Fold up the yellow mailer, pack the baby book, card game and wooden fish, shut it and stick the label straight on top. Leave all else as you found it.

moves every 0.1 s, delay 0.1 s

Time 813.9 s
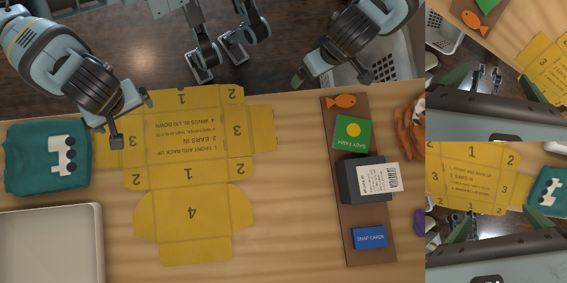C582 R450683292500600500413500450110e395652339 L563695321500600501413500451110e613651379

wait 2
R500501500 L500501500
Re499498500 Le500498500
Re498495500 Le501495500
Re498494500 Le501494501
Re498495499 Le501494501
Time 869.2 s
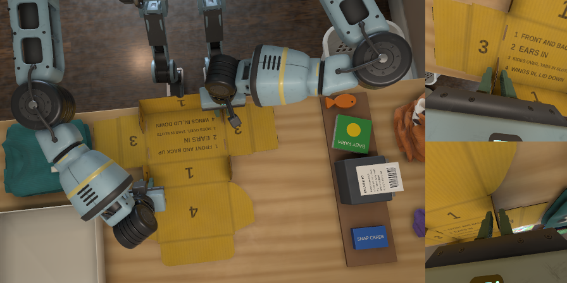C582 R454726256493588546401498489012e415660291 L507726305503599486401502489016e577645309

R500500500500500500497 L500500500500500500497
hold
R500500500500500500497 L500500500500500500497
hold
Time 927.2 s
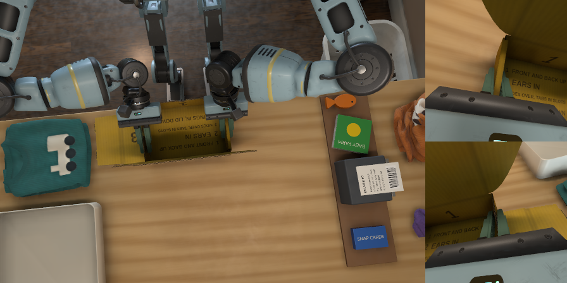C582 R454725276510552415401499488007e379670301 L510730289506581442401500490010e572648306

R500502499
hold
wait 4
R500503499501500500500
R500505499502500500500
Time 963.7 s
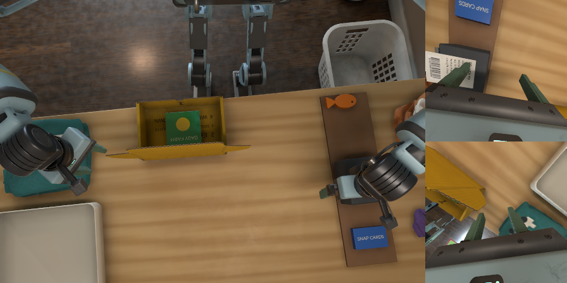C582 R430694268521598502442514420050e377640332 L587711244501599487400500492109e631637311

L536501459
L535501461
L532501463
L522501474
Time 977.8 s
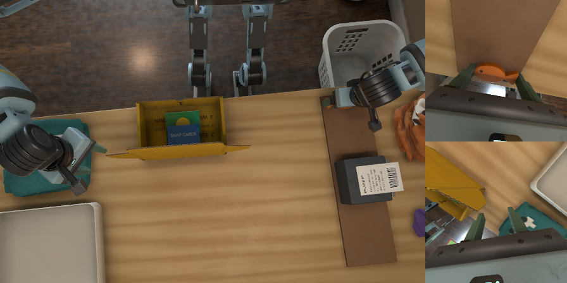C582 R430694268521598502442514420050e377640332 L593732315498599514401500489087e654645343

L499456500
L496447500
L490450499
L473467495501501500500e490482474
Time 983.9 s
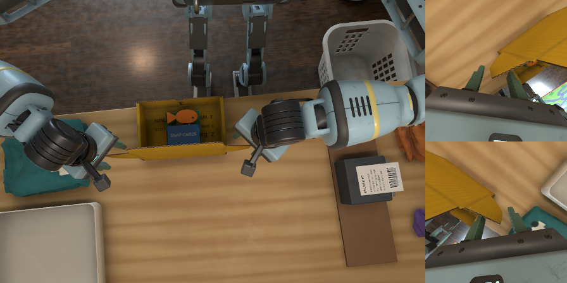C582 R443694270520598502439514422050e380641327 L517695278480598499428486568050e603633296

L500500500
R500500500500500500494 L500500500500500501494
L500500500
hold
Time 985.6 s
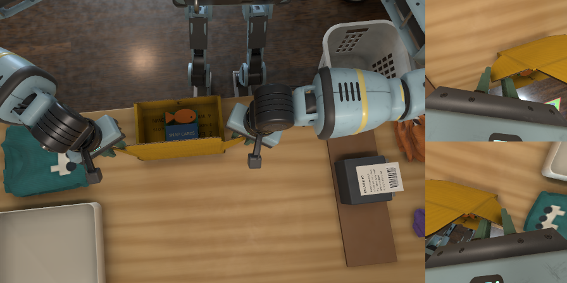C582 R444694275519598493413514453022e377640332 L516695282482598490407486534024e602629295

R504500508499520500500 L495500508499480501506
R505500508498519500500 L493500507498480500500
R508500509497519500494 L491500508497481499492
R513500511495517502500 L486500508495483497500
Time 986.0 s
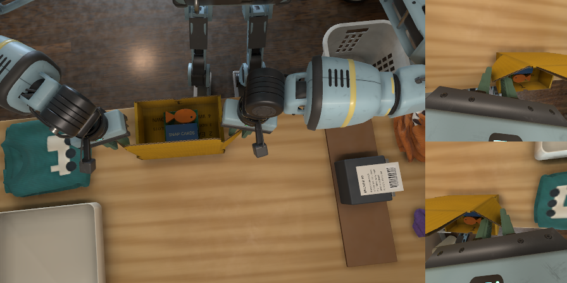C582 R446694279516598485403512479015e376640333 L513695285486598483401487507016e596627294

R515500511493516505492 L483500508493484494493e460485496
R517500508492516506495 L482500505494483493500
R516500503493517505497 L484500502495482494495
R515500502495518504500 L486500499496482495500
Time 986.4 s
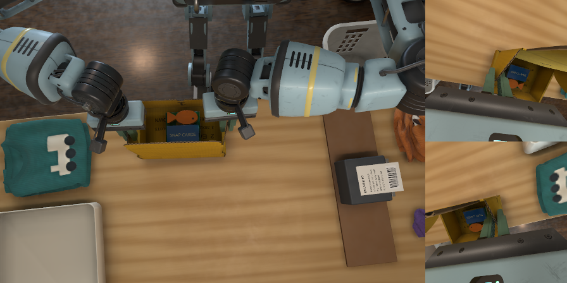C582 R453694282502596473400503502008e380639326 L506695288501596473402497483003e579622293

R512500501496517504500 L488499499496483496500
R507499500498511502504 L493500500498489498500
R503500500499504500500 L497500500499496499504
hold
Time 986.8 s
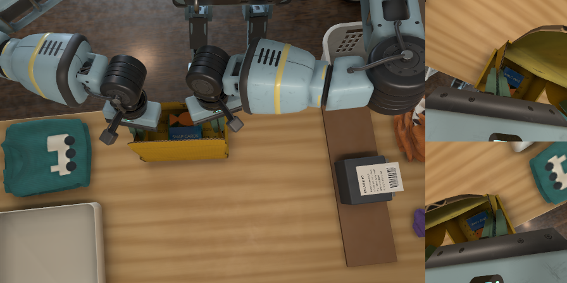C582 R456694282494595469402500519004e385639320 L503695287510595471406500467004e571621293

hold
R500500500 L500500500500500500500
R496493502502501500518 L505493501502500501518
R488478505505504499500 L516478502505500502500
R482469505508505498521 L525469501507500503521
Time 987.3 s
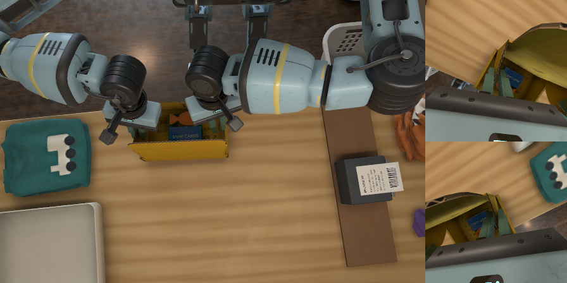C582 R454692283494596471402500520022e384637322 L504693287510596473406500467022e575620294

R478473501510505497500 L529473498510499504500
R474482494513504497518 L530482494513498504518
R472490487515504496500 L530491488515497505500
R474496483516504496515 L527496484516497506515
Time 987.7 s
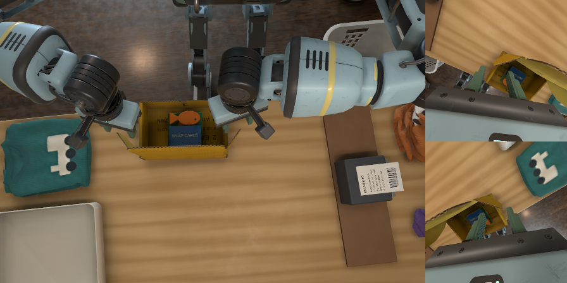C582 R444681282497599488404500527054e380635328 L517683286504599488406500465054e593620295

R482500481516504495500 L521500482516496506500
R491503480516504495512 L512503481515496506512
R498506479516504495500e517499476 L503505480515496507500
R506508481516505495513 L495508481515495507513e493516495
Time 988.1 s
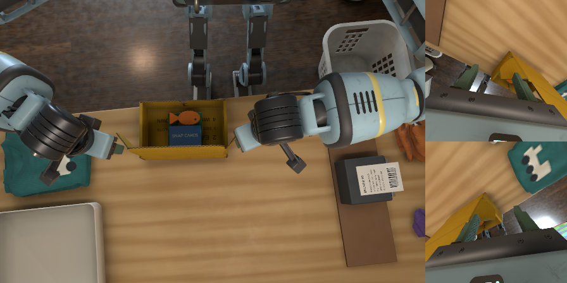C582 R438681274505599512405501533079e384636321 L524683278494599512409500459080e600628295

R513511485515505495500 L488511485515495507500
R520514493515505494513 L480514491514495507513
R525518501515505494500 L474519498514495508500
R527518506514506494504 L471518504514495508504
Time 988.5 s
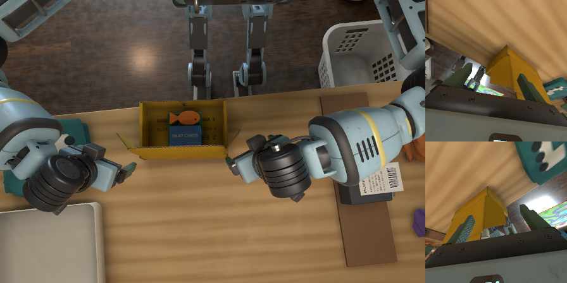C582 R445687269515593535408500539105e393639311 L518688273482593533412500452106e593637292

R527518512514506493500 L473517509514495508500
R521514512512505494494 L479513510512495507494
R510507507508502496500 L490507506507497505500
R503502503504503497483 L496502503504497503485
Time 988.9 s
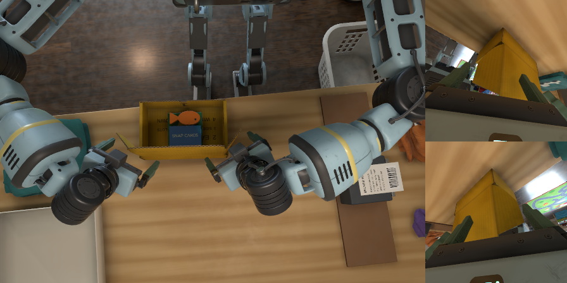C582 R454693272525583549411500546105e396644308 L508694276471583547415500447103e589645292

R504502503503508498500 L496502503504493503500
R506503504504512497493 L493503504504488503493
R508504505505515496500 L492504504505485504500
R508504504506517496494 L492504503505483505494
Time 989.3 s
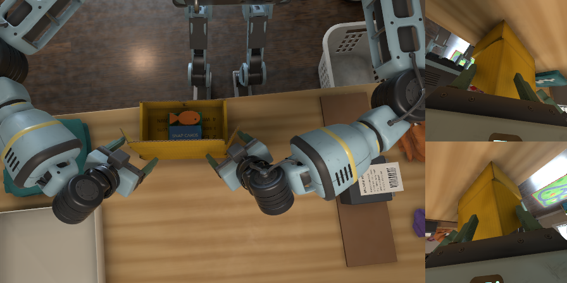C582 R457694274536578551418500557082e394647311 L505696277460578548423500436082e593650293

R507503503505517495500 L493503502504482505500
R506502501504517495491 L494502501504482505491
R505502501503518496500e487501514 L495502500503483505500e519504506
R505502500502518497490 L495501498502482504490
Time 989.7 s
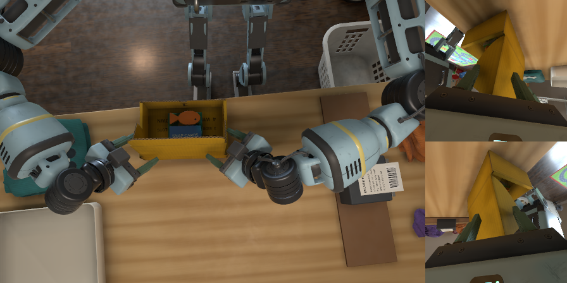C582 R459695275553572545435500576068e389649316 L502697278443572540443500418068e601653295

R505500498501518498500 L496500497501482502500
R504500496501519498486 L497501496500482501486
R502500494500519499500 L499500494500481500500
R499501493500518500482 L502500493500481500482
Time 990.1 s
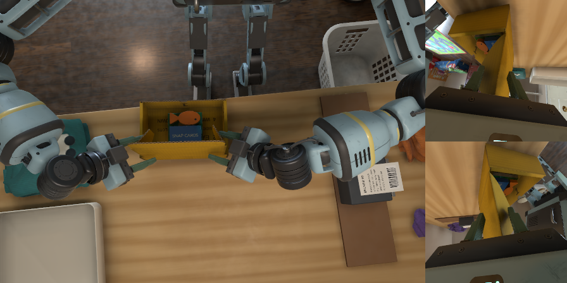C582 R461695274566569530459500591044e383649323 L501697277432570524467500406044e608651297

R497500492500518500500 L504500492500482500500
R496500493499519500470 L504501493500482500490
R496500498499519500500 L503501497500481500490e509480503
R498500501500515499500 L502500501500484501490
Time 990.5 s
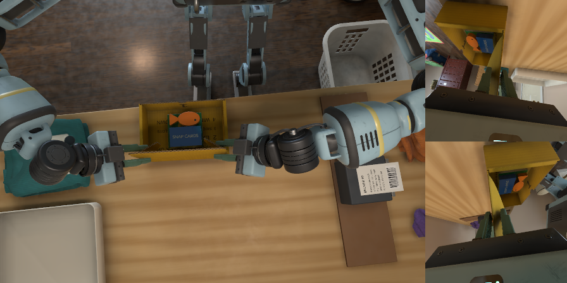C582 R460696271571570513482500598013e380648328 L502697274429570507490500400021e612648299

R499500501500508499500 L501499502500492500491
L501500500500498500494
L501500500
hold
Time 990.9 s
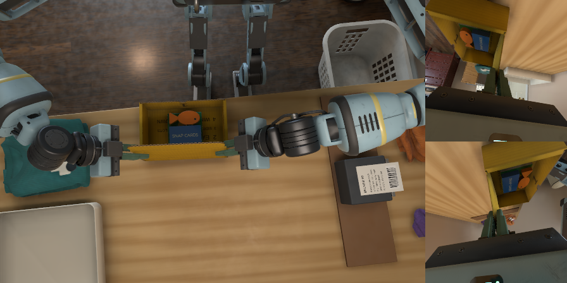C582 R460696272572569504494500600005e377648332 L502697274428569497505500400006e614643299

R496498499500502500513
R493495502
R485487502499502501517 L501500500500500499490
R477476499
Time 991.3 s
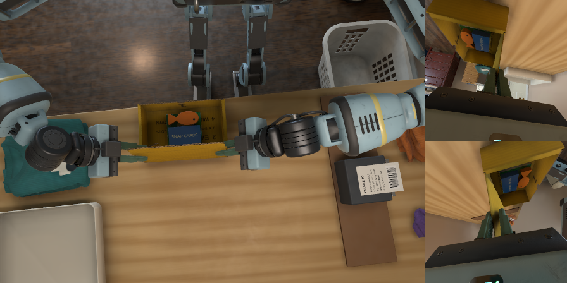C582 R458694272572570504495500600024e376647335 L503697274428569497505500400005e614643300

R475471490499499505506
R484476479499497511500e508486483
R497482473499496516505e516484469
R504484472498496518500
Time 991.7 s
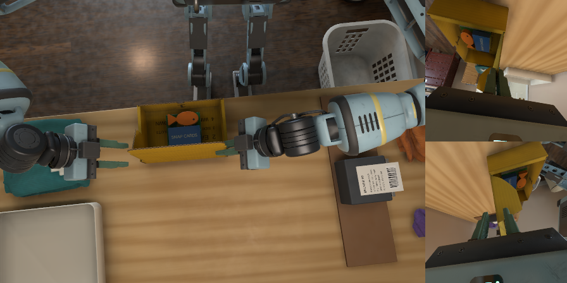C582 R450684267564577504493501600036e378641330 L502697274428570497504500400004e614643299

R510484478497497518506 L501500500
R518484486497497517500
R526485493498497518506
R531485496498496518500
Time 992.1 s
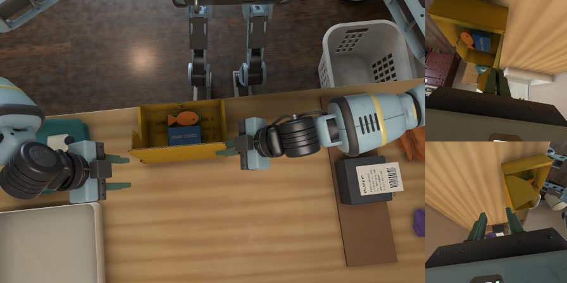C582 R454678259544590504488502599042e386636319 L503697274428570497504500400004e614643299

R533484497497496517506
R533485497497497517500e537474473
R532485498498497517506
R532485498498496517500
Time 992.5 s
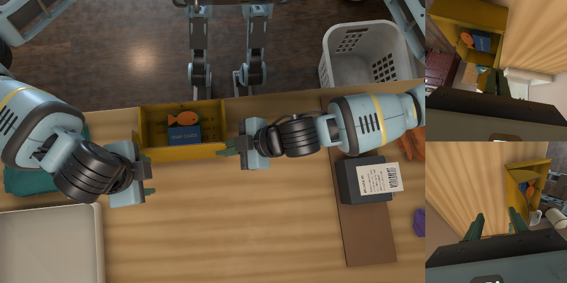C582 R470670257516599502482501598060e405624304 L503697274428570497504500400004e614643300

R529490505498497514500
R521495517499499507500
R511503528
R505508531
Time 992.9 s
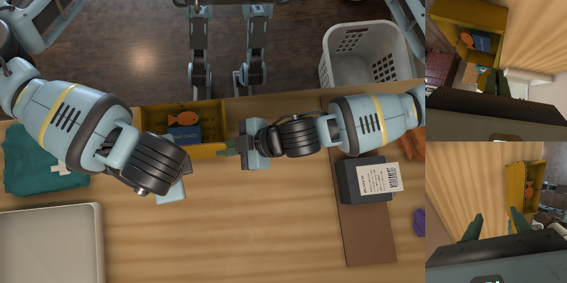C582 R480667262499600500479500598060e413619300 L503697274428570497504500400004e614643300

R503515527e490502505
R503525522
R501531517501500500497
R500531514
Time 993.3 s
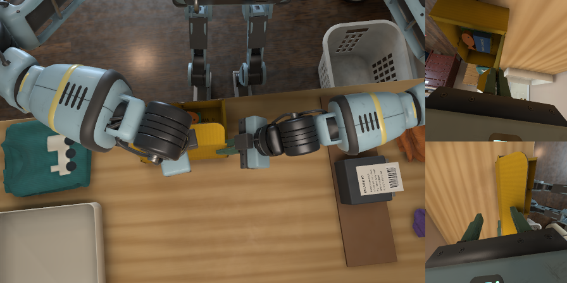C582 R481674272499600500478500598060e410621301 L503697275429570497503499400004e614643299

R500525511500500499500
R500514507
hold
R500503501
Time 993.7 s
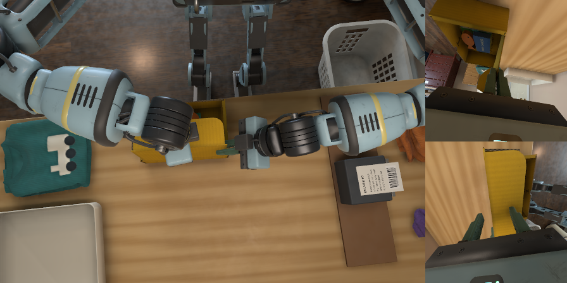C582 R481681276500600500478500598056e409624301 L503697275429570497503499400004e614643299

hold
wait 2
L504494501501498501514
L510489503501499501500
L521483498501501501500
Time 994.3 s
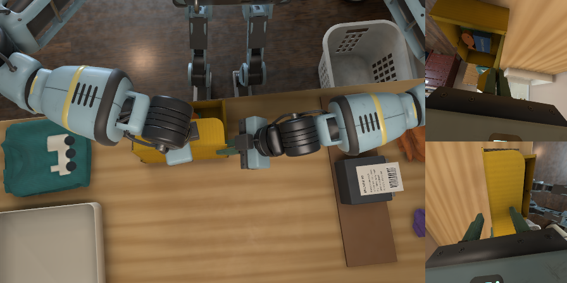C582 R481681276500600500478500598057e409624301 L504696275428570497504499400018e616642301

R500503500 L527484490501504502490
R501504503500497500500 L518501479501510503500
R501506507500493500503 L503524472501515504494
R502507509500491499500 L486539479502517504500
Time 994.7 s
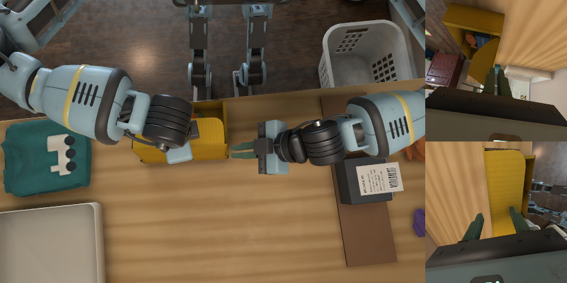C582 R481681278499600500475499597057e409625301 L512694269426567505493500400004e618650302

R502507510500492499500 L474543490501517504495
R502507511499492499500 L467543498501517505500
R503507511499492499503 L464541500501516505500
R504508510500493499500 L460536501501516504500
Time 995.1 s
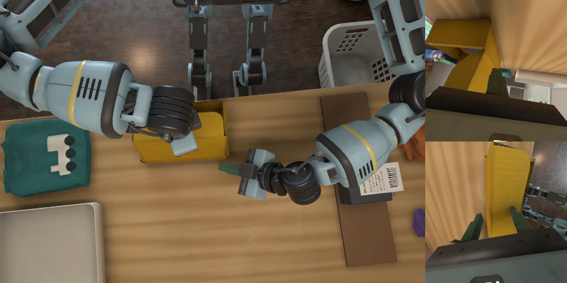C582 R482684282500600500464500593063e408626301 L501712265426562526468502405000e598667298

R504509509500493499503 L459529503500515504500
R504509509500493499500e502502499 L467521509500511503500
R504510510500494499500e502502499 L479513512500507501500
R505516513499493499500e501504499 L491505507
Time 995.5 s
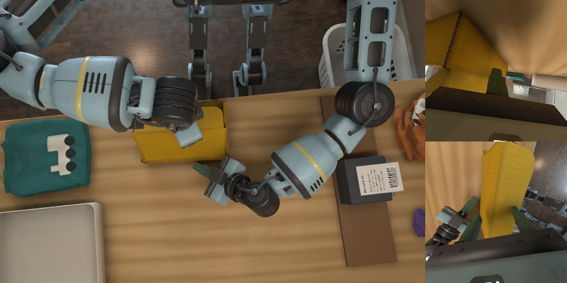C582 R483686287500600500454500589066e408626301 L485723268429557541450501413000e578674297

R505524514498493499505e500510498
R504528512497495499500 L500502501500500500500
R502530510495497499500
R500530507494498499500
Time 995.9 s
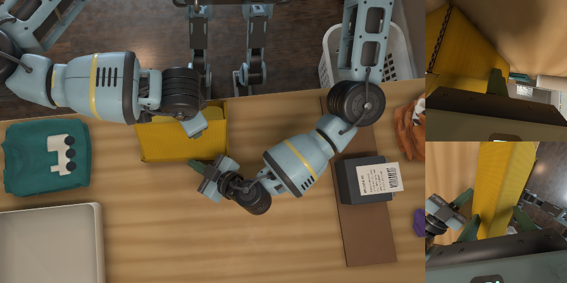C582 R485696293500600497447503585072e409631300 L484723269429557542449500414000e577674297

R500529504493499499503
R500529501494499500500
R500527499495499500506
R500525503
